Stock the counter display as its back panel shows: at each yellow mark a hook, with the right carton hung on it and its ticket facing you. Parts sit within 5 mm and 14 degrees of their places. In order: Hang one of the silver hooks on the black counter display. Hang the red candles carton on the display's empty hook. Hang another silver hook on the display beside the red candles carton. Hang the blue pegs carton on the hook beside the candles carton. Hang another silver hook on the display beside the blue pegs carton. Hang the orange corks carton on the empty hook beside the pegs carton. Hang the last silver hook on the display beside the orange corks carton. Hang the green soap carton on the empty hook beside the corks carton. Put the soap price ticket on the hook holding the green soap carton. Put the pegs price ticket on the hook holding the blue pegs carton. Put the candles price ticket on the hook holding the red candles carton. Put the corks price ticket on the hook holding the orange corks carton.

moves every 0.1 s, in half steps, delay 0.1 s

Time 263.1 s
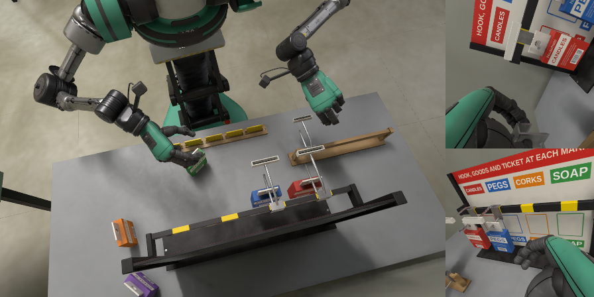C567 R476655315574563522528501404050t515514624i524579625m507579626r490540566l479539559e364661365 L570655337562578488485526595014t515471624i524443626m506442625r490458556l478458551e588623434

R500500500 B501434530
B500436529
B500439527
B500443525
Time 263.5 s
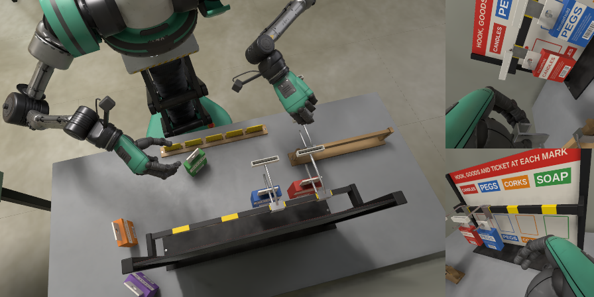C567 R461655308572563529536501407050t515514624i524579625m507579626r490540566l479539559e346661348 L552655338563578494477526594014t514471624i524443626m507442625r490457556l478458551e563623436

B500449523
B500456520
B500464516
B500474512
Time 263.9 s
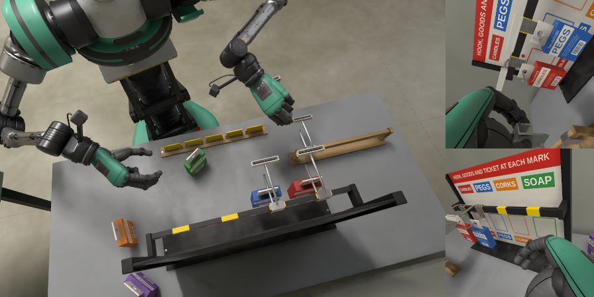C567 R449655302570563533542501409050t515514624i524579625m507579626r490540566l479539559e332661334 L539655337563577498471526592014t514471624i524443626m507442625r490457556l478458551e543623437

B500483508
hold
hold
hold
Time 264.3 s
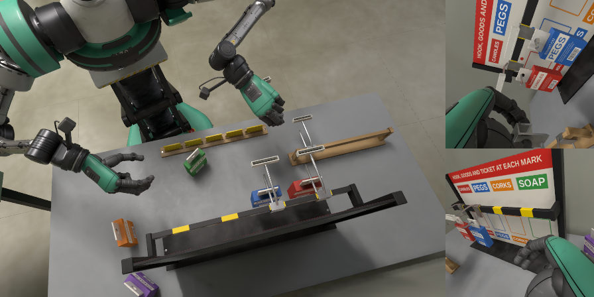C567 R445655299569563535544501410050t515514624i524579625m507579626r490540566l479539559e328661329 L534655337563577500469526591014t514471624i524443626m507442625r490457556l478458551e535623436

hold
Lt502481495i499509497
hold
hold
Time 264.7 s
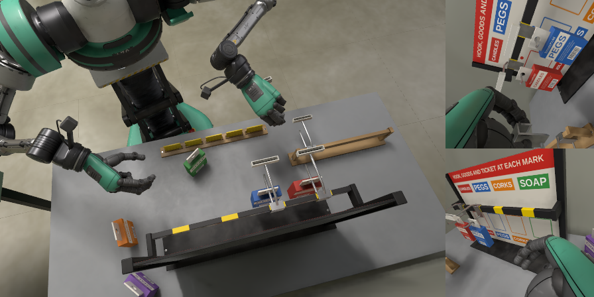C567 R446655300569563535544501410050t515514624i524579625m507579626r490540566l479539559e328661329 L535655337563578499469526591014t514471624i524443626m507442625r490457556l478458551e535623436

hold
hold
R490508497499512502500t500496500i500504500m500504499 L474488482502502501500
R479516492501524502500 L447478461502504501500
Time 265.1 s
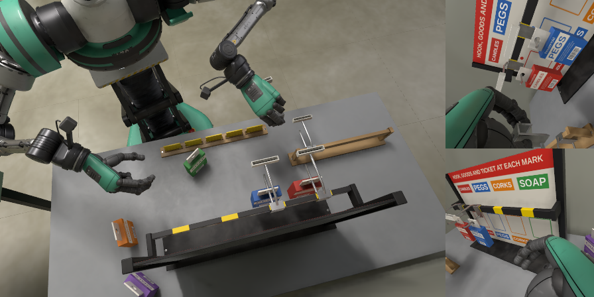C567 R446655300569563535544501410050t515514624i524579625m507579626r490540566l479539559e327661329 L534655337563578500469526591014t514471625i525443626m507442625r490457556l478458551e535623435

R472522488501534502500m500504500 L425470445502506501500
R470526487501540504500 L418466439502508501500
R470526489501542504500 L412464437504508501500t503481494m499507497e481476401
R470526489501542504500 L414464437504508501500e472468402
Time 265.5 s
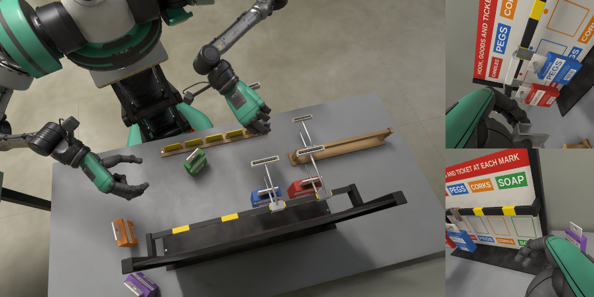C567 R441659297574565520524502403057t515511624i524583625m507583625r490540566l479539559e323661332 L521650327563578498472525593014t514471625i525443626m507442625r490457556l478458551e534621421

R470526487501540504500 L415464435502508501500
R470526487501540504500 L416466432502508501500
R472526488503540505500 L425472422503508503500
R472526488503540505500 L440476412503510503500
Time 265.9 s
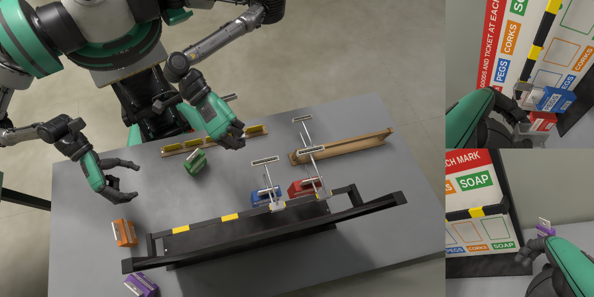C567 R434665293574567496492503400058t515510624i524583625m507584625r490540566l479539559e323665336 L502643312562579496478522595014t515471625i525443626m506442625r490457556l478458551e525615396

R472526488500540506500 L460484401502510501500e448486429
R472528488500542506500 L479492394502510501500e451490440
R474526488501542504500 L500500392502510501500e453498447
R474526488501540504500 L514508394501510502500e456510452
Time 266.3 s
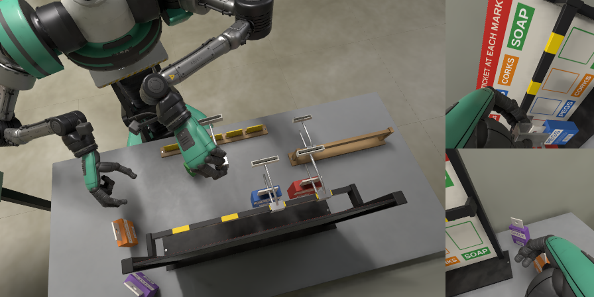C567 R429670290569569478467504406058t515510624i524583625m507584625r490540566l479539559e326669337 L495640295561579495483519597014t515471625i525443626m506442625r490457556l478458551e517613386

R475526486501540504500 L521512406502508501500e458510459
R475526486502540507500 L519508426500506500500e465508469
R475526486503542505500 L514504458
R475526486501542504500
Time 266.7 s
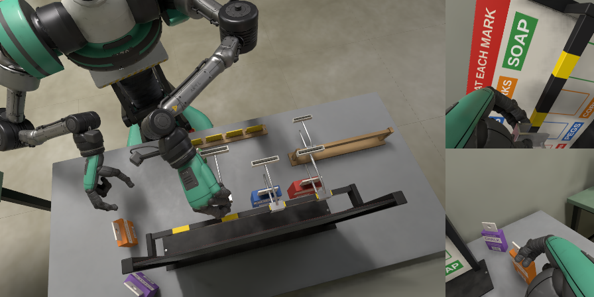C567 R423675287559571461442503419058t515510624i524583625m507584625r490540566l479539559e332674337 L497642276560580494487517598014t515471625i525443626m506442625r490457556l478458551e508615376

R475526486501540504500 L504500499498502499500
R475524486500540506500e535514496
R475524486500540506500
R480522484501538504500e558544531
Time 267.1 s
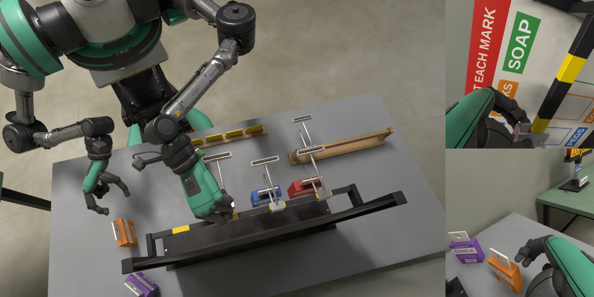C567 R417681283543573447421502439058t515510624i524583625m507584625r490540566l479539559e340679337 L498642273560580493488518598014t515471625i525443626m506442625r490457556l478458551e507615376

R481520486501534502500e573568563
R482520491501530502500e572562569
R487512494499520504500e544534542
R495504496499508502500
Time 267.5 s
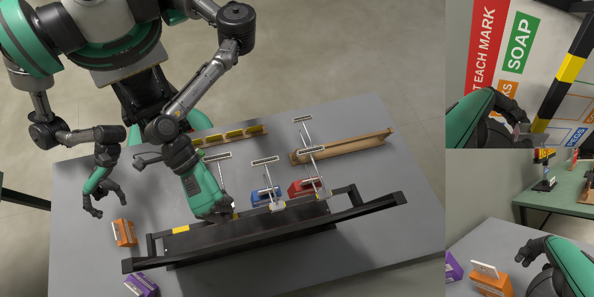C567 R412685280528574439408501460058t515510624i524583625m507584625r490540566l479539559e352689346 L498642273560580493488518598014t515471625i525443626m506442625r490457556l478458551e507615376

hold
Lt502480494m500506498
hold
hold
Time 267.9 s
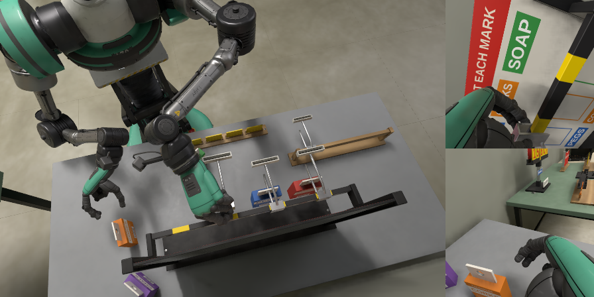C567 R412686280525574438407500463058t515510624i524583625m507584625r490540566l479539559e354690348 L498642273560580492488518598014t515471625i525443626m506442625r490457556l478458551e507615376

hold
L499500502
hold
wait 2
R506526487t500506500i500494500m499495500e511512520 L504502487498498499500
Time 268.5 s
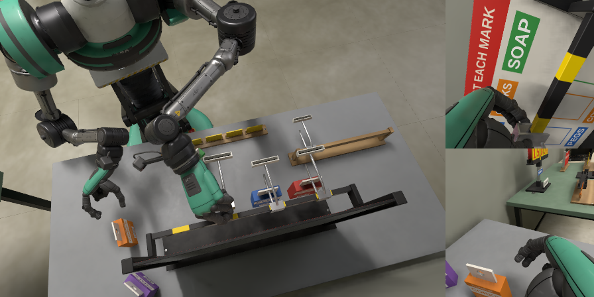C567 R412686280525574438407500463058t515510624i524583625m507584625r490540566l479539559e354690348 L498642274560580492488518598014t515471625i525443626m507442625r490457556l478458551e507615376

R510554472e524522540 L506508471498494499500
R516570461t500506500m500495500e531522542 L507518469498494501500
R516566459t500504500i499495500m500495500 L502522478
R516556461t499504500i500495500m500495500 L501524490498500499500
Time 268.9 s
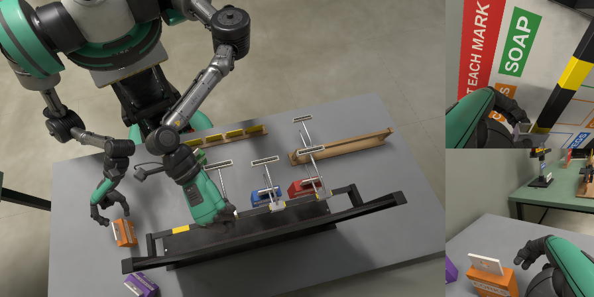C567 R414696274525575438407500463046t516516624i524577625m506578625r490540566l479539559e358693354 L499645269559580493485519597014t515471625i525443626m507442625r490457556l478458551e504616373

R512544466m500495500 L501524498
R508524479t500503500i500496500m500495500 L499526502498500499500
R502510492t500503500i500496500m500495500 L499526502
R500500500t500503500i500496500m500495500 L499516502
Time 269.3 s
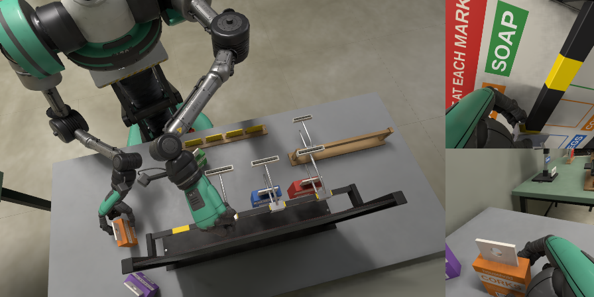C567 R416704268524575438407500463037t515520624i524571625m506572625r490540566l479539559e361693354 L499650268560580492485520597014t515471625i525442626m507441626r490457556l478458551e503619373

Rt500504500i500496500m500495500
Ri500496500m500495500
Rt500504500i500496500m500495500
Rt500504500i500496500m500495500
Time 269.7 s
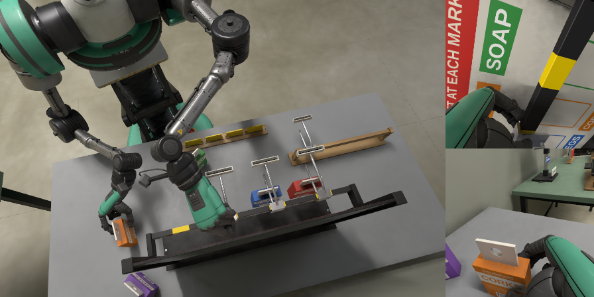C567 R416704268525574438407500463027t515524624i524566625m506566625r490540566l479539559e361693354 L499651268560580492485520597014t514471625i525442626m507441626r490457556l478458551e504620373

Rt500499500i500496500m500499500 Lt504481494m499507497
Rt500501500i499500500m500499499
Rt500508498i499498499m500496498
Rt501515497i499496499m500493498r500500497l500500498
